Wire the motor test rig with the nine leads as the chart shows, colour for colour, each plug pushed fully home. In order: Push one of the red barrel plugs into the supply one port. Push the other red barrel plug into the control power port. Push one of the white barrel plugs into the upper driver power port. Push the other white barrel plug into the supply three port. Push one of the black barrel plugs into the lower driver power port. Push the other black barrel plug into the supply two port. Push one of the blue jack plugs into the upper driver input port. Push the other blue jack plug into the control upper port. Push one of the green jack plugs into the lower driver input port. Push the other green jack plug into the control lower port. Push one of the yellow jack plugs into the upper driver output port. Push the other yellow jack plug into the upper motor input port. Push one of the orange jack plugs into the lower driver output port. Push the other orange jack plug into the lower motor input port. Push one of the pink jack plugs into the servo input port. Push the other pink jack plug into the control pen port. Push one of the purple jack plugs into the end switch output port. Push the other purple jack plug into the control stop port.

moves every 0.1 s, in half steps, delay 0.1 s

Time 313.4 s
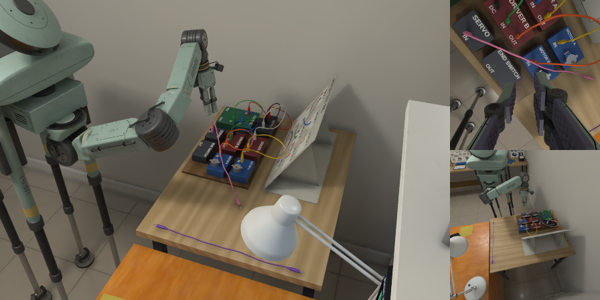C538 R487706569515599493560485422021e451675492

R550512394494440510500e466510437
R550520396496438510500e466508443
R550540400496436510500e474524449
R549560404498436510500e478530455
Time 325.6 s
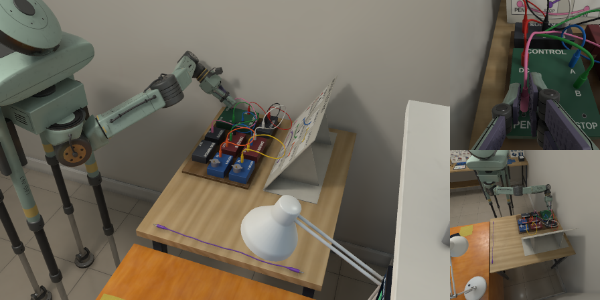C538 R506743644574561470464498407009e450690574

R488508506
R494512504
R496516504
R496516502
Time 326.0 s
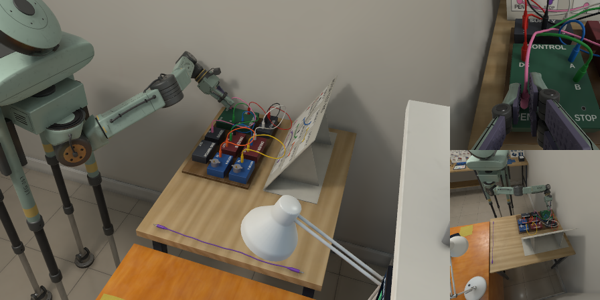C538 R505745645574561470464498407009e450690575

R498518502
R500520502
R500518502
hold
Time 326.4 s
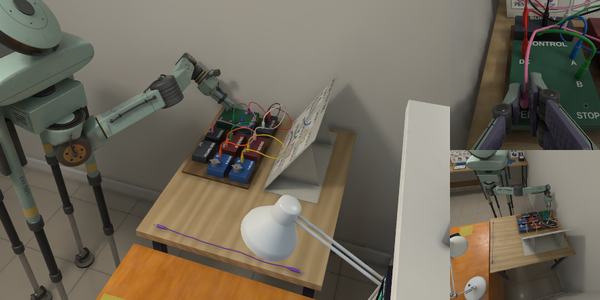C538 R505746645574561470464498407009e450691575

hold
R500510502
R500508502500498502515
R498508502500498502512
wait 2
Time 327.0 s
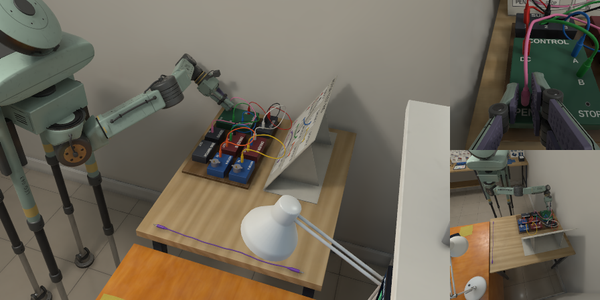C538 R504747645574561471465497406018e450692575

hold
hold
hold
R480482507
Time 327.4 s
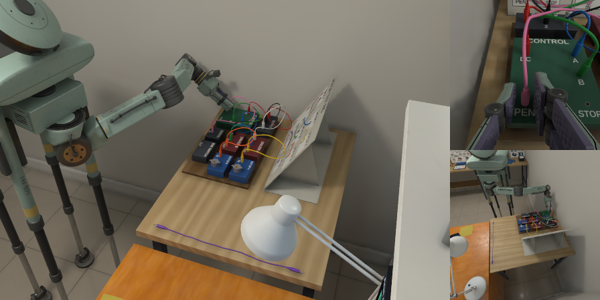C538 R504747645574561471465498406021e450692575

R461462515502500502500
R447442520504500512500
R443430516509502522500
R436418514513502534500
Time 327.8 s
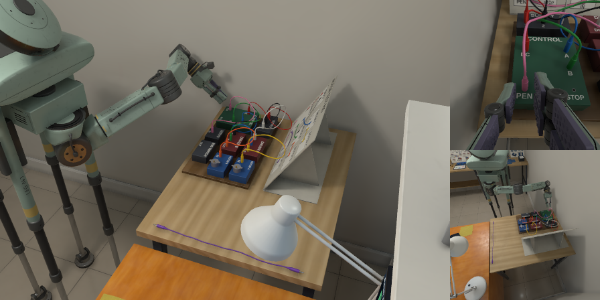C538 R495738649570566472465498406021e448687576

R428406511518502543500
R424408495518502547500
R421414477518500547500
R432434442516500541500
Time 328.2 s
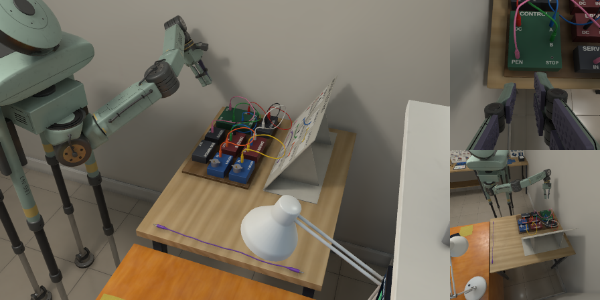C538 R479718649545588482465499406021e447678572

R445452410513502536500
R462474387511502528500
R476492381507502520500
R483506379503502514500
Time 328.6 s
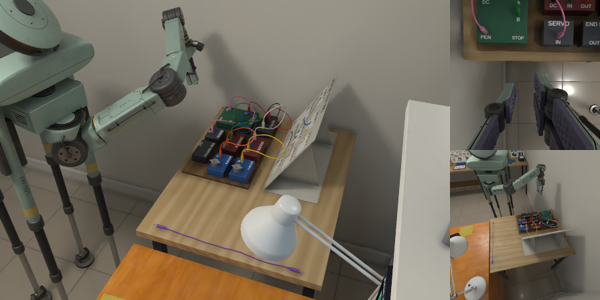C538 R468709629524597492465501406021e455673550

R485514376500502510500
R489518374500502508500
R493518376500500508500e504526380
R493522374500500508500e489520374
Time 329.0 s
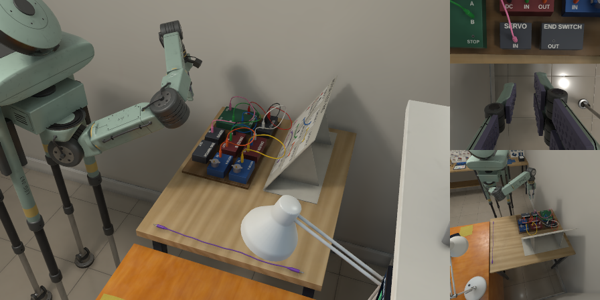C538 R465712602519598494464501407021e459674522

R491524368500502508500e469504365
R491520368500502508500e459508367
R493516372500502508500e447508372
R495522376500500508500e435510378
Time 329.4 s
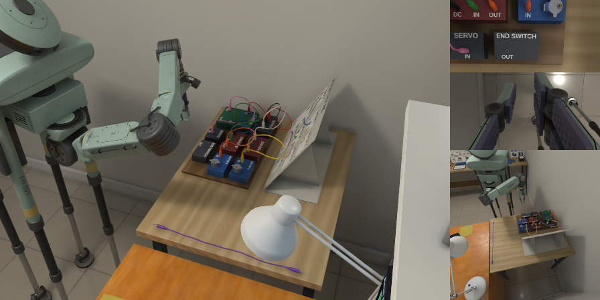C538 R463716574514599495464501407021e453677493

R495524378500500506500e430520387
R493522374500502506500e412512387
R489520370500502506500e400514392
R487522374500500506500e390510406
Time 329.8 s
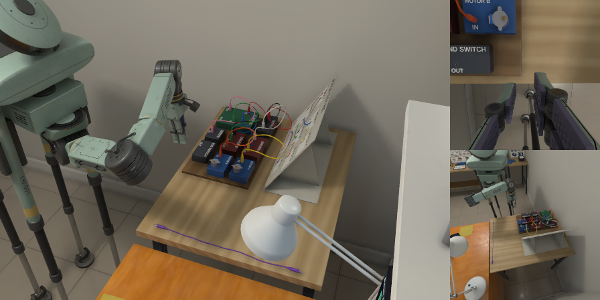C538 R462721547510599496464500407021e437680467

R489528374500500506500e379506414
R485532376500502506500e381514430
R482534379502502506500e384530440
R482538383502500506500e384520456
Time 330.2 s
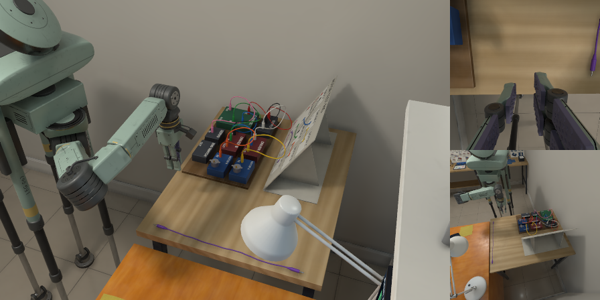C538 R459727520506600498463500407021e411684448

R480544381500500506500e389526464
R474554387500500506500e395532474
R470562401500500506500e399520484
R475566423e424520491
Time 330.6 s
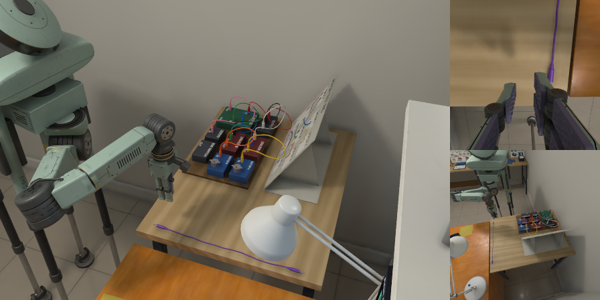C538 R454738494501600500463501407021e386691439

R486562454
R495560478
R500554492
R500532500
